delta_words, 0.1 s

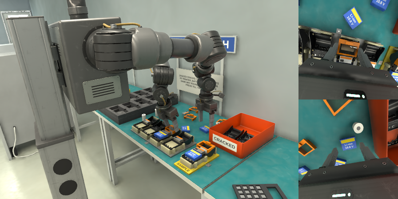R 254 502 986, 0 100 0, 46 0 -89, 68. L 74 495 945, 23 96 16, 58 0 -81, 61. Base. Camera 553, -3 34 94, 100 8 0

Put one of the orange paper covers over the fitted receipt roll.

R right 0 L down 7 near 1 tipaway 0 close 10 B500500500
